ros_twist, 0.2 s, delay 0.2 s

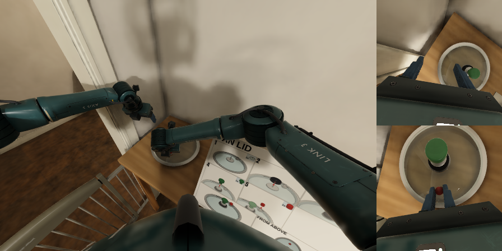R 501 87 920, 46 -3 -89, -6 -100 0, 19. L 612 208 1023, 42 -6 -90, -18 -98 -2, 75. Base. Head 0 42. Camera 113 0 1430, 74 0 -67, 0 -100 0

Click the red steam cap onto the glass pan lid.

right_twist: {linear: {x: 0.000, y: 0.000, z: -0.016}, angular: {x: 0.00, y: 0.00, z: 0.00}}
right_gripper: {position: 0.000}
left_twist: {linear: {x: 0.000, y: 0.000, z: 0.000}, angular: {x: 0.00, y: 0.00, z: 0.00}}
left_gripper: {position: 0.075}
cmd_vel: {linear: {x: 0.000, y: 0.000}, angular: {z: 0.00}}
head: {pan: 0.00, tilt: 0.00}
